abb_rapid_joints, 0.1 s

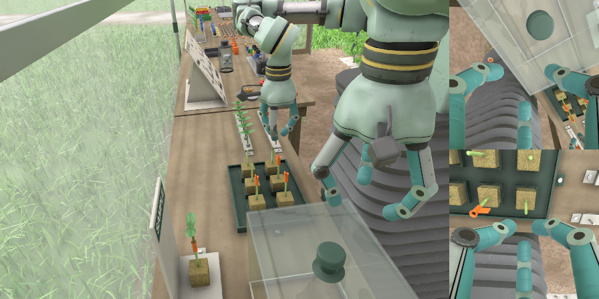R joints 91 27 -94 129 -125 105 4, 357 -74 150, 0 0 -100, -43 -90 0, 21, tips 0 -19 147, 16 9 147, -16 9 146. L joints 138 68 -121 128 -105 111 20, 346 334 289, 0 0 -100, 100 1 0, 54, tips 0 35 147, 30 -18 147, -31 -17 147. Torso joints 395. Base. Camera 520 596 539, -3 -84 -54, -99 8 -7
T_ROB_R: MoveAbsJ [91.2,26.6,-93.9,128.6,-124.7,104.7,4.4], vmax, fine, tool0;
T_ROB_R: g_MoveTo 21.3;
T_ROB_R: Set_thumb [0.0,-18.9,147.1];
T_ROB_R: Set_index [16.3,9.1,146.7];
T_ROB_R: Set_middle [-15.7,9.2,146.3];
T_ROB_L: MoveAbsJ [137.8,67.8,-120.7,127.6,-104.6,111.4,19.9], vmax, fine, tool0;
T_ROB_L: g_MoveTo 53.9;
T_ROB_L: Set_thumb [0.0,34.7,146.8];
T_ROB_L: Set_index [30.1,-17.7,146.9];
T_ROB_L: Set_middle [-30.8,-17.1,147.0];
Set_torso [395.0];
Set_base [0.0,0.0,0.0];

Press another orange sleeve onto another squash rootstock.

T_ROB_R: MoveAbsJ [89.2,36.4,-94.6,133.8,-127.4,104.9,11.0], vmax, fine, tool0;
T_ROB_R: g_MoveTo 21.4;
T_ROB_R: Set_thumb [0.0,-19.0,147.1];
T_ROB_R: Set_index [16.1,9.2,146.8];
T_ROB_R: Set_middle [-15.9,9.3,146.3];
T_ROB_L: MoveAbsJ [137.8,67.9,-120.8,127.6,-104.7,111.4,19.6], vmax, fine, tool0;
T_ROB_L: g_MoveTo 54.3;
T_ROB_L: Set_thumb [0.0,34.9,146.9];
T_ROB_L: Set_index [30.0,-17.7,147.0];
T_ROB_L: Set_middle [-30.6,-17.1,147.1];
Set_base [0.1,0.1,0.0];
